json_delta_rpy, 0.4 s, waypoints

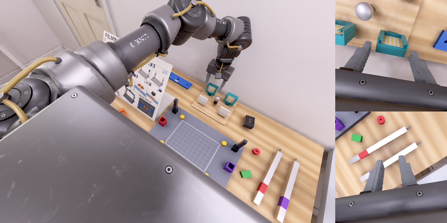R 438 -354 184, 19 44 -88, 92 -38 0, 28. L 654 140 77, 0 0 -100, 2 100 0, 70. Base. Camera 105 40 633, 41 30 -86, 59 -81 0

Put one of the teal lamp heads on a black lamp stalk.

{"right": {"position": {"x": 0.0, "y": 0.0, "z": -0.2}}, "left": {"position": {"x": -0.2, "y": 0.4, "z": -24.9}, "rotation": {"roll": 0.0, "pitch": -0.1, "yaw": 0.2}}}
